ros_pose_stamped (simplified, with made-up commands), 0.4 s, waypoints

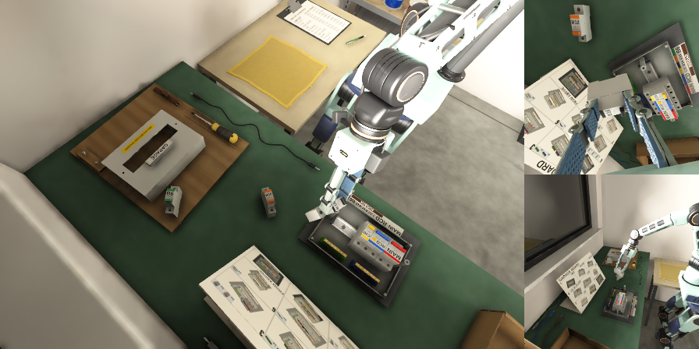R 563 78 229, 32 19 -93, -91 32 -25, 43. Base. Camera 830 46 755, -36 -23 -91, -63 77 6
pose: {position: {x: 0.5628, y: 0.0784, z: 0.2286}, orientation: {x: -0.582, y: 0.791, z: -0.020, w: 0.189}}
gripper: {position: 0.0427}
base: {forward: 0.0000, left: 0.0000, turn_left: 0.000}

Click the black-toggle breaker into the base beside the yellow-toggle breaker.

pose: {position: {x: 0.5213, y: 0.1387, z: 0.2033}, orientation: {x: -0.673, y: 0.702, z: 0.147, w: 0.180}}
gripper: {position: 0.0336}
base: {forward: -0.0003, left: -0.0003, turn_left: 0.000}
